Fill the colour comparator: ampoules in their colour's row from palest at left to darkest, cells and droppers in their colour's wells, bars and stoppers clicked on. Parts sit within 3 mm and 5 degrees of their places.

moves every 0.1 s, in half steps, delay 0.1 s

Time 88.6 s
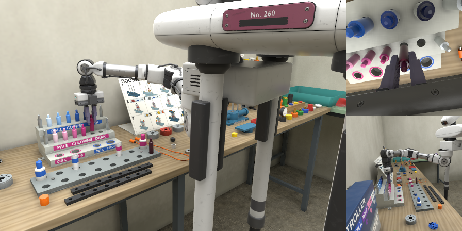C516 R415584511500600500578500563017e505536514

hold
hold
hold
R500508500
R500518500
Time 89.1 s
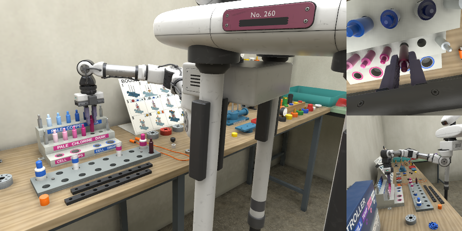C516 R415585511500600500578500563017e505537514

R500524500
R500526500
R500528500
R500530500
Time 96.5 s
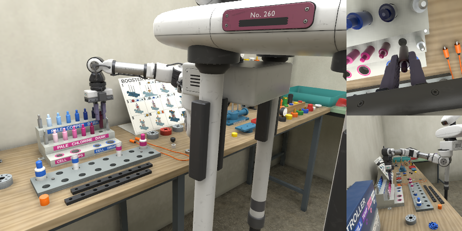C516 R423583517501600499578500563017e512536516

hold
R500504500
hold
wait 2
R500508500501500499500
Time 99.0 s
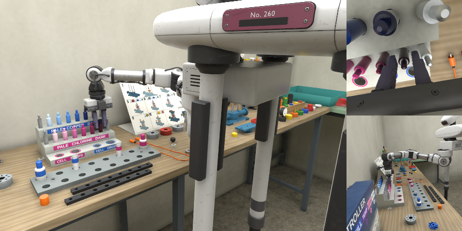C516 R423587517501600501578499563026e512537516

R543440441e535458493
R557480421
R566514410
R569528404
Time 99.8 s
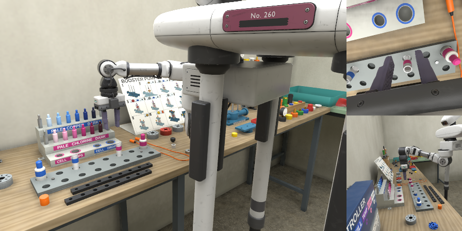C516 R445584486501600501578499563038e530532516

R529516458
R514508480
hold
hold
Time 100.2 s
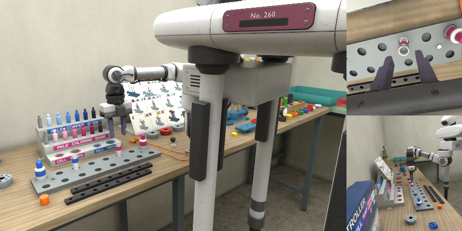C516 R450587478501600500578499563038e532533516

hold
hold
R500518500
R500536500499502501500
R500548500
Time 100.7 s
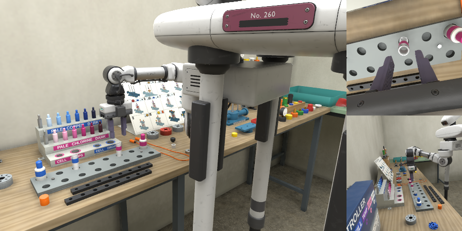C516 R450589478501600500578499563038e532535516

R499546501
R500542500
R500534500
R500520500
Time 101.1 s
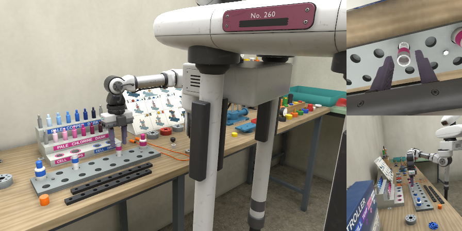C516 R450598478500600499578500562038e532539517

hold
hold
R500498500500500500480
hold
R500500500
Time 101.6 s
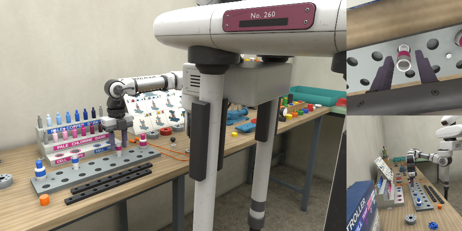C516 R450600478500600499578500562038e532539517

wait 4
R500500500500500500496
hold
hold
R500474500
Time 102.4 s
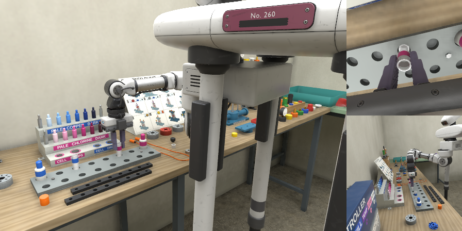C516 R450600478500600500578500562021e532539517

R496444499
R477420497
R455420494
R425444492
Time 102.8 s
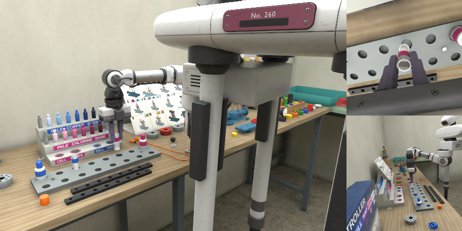C516 R446587478500600499578500562021e528533516

R402476489
R391500487
R388512487
R391516487
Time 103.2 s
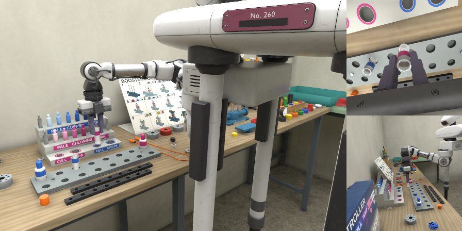C516 R425584475501600499578500562021e507531513

R390518488501498501500
R390518488
R393518488
R411522489
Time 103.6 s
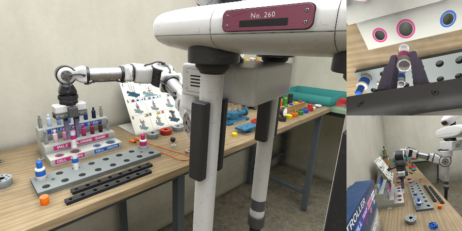C516 R404588473501600499578499563021e487533507

R434524492
R463522497
R486516500
hold
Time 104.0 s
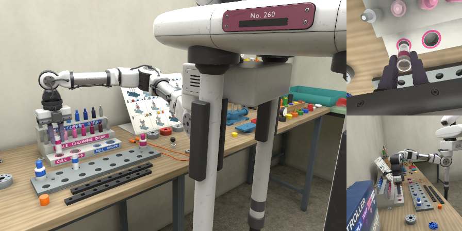C516 R395592471501600500578500563021e479536503

R501502501
hold
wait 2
R501508499
R501516499
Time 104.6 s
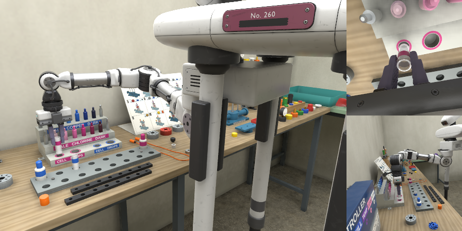C516 R395592472501600500578500563021e479536504

R500522500
R500524500
R500528500
R500530500
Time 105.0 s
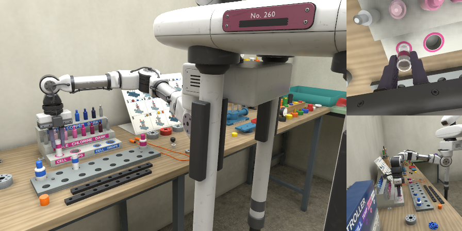C516 R395596471501600500578500563021e479539504

R500520500
hold
hold
hold
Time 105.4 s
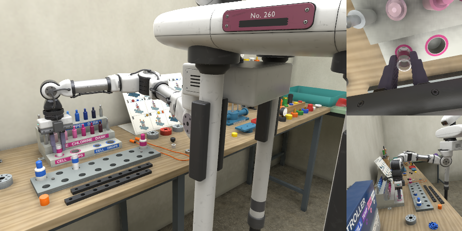C516 R395600471500600500578500563021e479540504

R500500500500500500513
hold
hold
hold
R500496500
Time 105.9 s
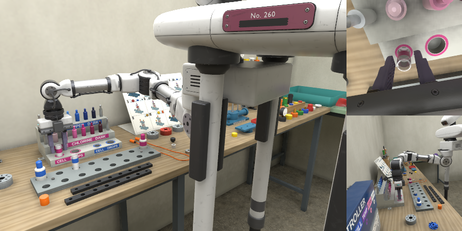C516 R395600471500600500578500563034e479540504

R500470500
R501440501
R514412506
R535404510500500500512
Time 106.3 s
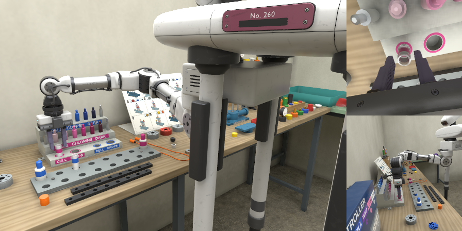C516 R395592472500600500578500563034e480535504

R568428520
R595462530
R610494538
R613508538e613496538
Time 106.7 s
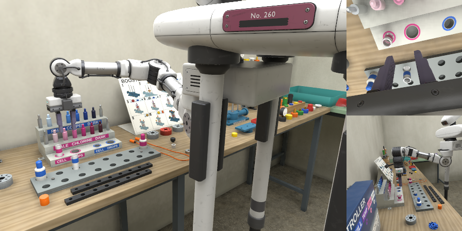C516 R410579476500600500578500563046e496530510

R614516536
R616516535
R616516535
R613516535
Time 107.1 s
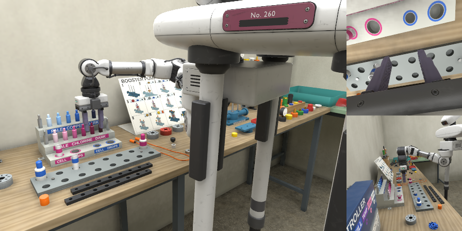C516 R432582483500600500578500563046e520531515

R613518535
R613516535
R611516536
R607514535
